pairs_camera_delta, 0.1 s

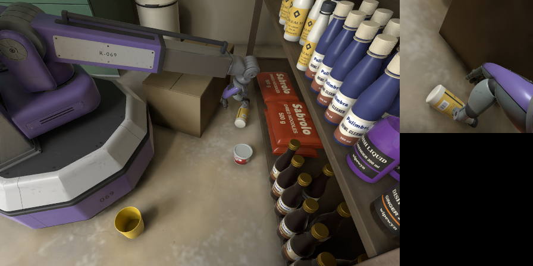R 163 -125 998, 39 56 73, -88 -1 47, 74, tips 15 3 122, 21 93 122, 4 92 123, -12 94 120, -28 93 103. Camera 749, 0 -67 -74

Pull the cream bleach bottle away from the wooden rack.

position x=+13 y=+12 z=+9 rotation rx=+0.0 ry=-1.1 rz=+1.0 grip=-3 thumb thumb_x=+0 thumb_y=+4 thumb_z=-1 index index_x=+0 index_y=-1 index_z=+0 middle middle_x=+0 middle_y=-1 middle_z=-1 ring ring_x=+0 ring_y=+0 ring_z=+0 little little_x=+0 little_y=-1 little_z=+1
